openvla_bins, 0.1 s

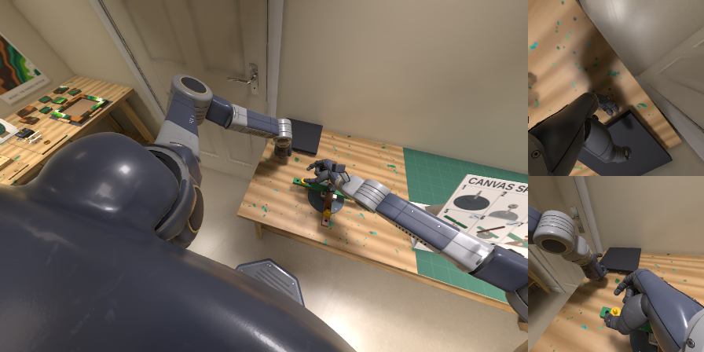R 165 -6 653, -65 20 73, 32 -80 51, 23, tips 15 20 124, 15 74 125, 6 43 74, -10 40 66, -21 39 60. L 91 -159 838, 28 -47 84, 14 -84 -52, 70, tips 15 -4 124, 24 -89 125, 6 -90 125, -10 -40 66, -22 -40 60. Base. Head 34 57. Camera 680, 0 -54 -84

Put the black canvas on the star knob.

128 128 128 128 128 128 63 128 128 128 128 128 128 128 128 128 128 128 128 128 128 128 130 124 131 128 128 128 186 128 128 128 128 128 128 128 128 128 128 128 128 128 128 128 128 128 128 128 128
